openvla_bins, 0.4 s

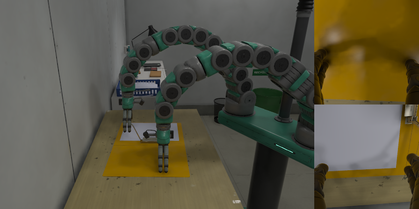R -146 96 1287, 0 94 35, -2 35 -94, 126, tips 0 -75 145, 12 74 147, -12 73 147. L 26 233 1063, 0 94 35, 2 -35 94, 126, tips 0 75 146, 12 -74 147, -12 -74 147. Camera 610, 0 -94 -35

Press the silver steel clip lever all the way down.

155 113 110 128 128 128 255 128 128 128 128 128 128 128 128 128 128 128 128 128 128 128 255 128 128 128 128 128 128 128 128 128
